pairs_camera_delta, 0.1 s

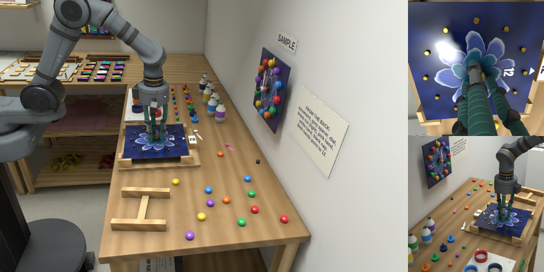R -176 -2 1015, -6 85 52, 62 -38 68, 35. Camera 591, 6 -85 -52

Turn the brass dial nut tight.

position x=+0 y=+0 z=+1 rotation rx=+0.0 ry=+0.1 rz=+0.0
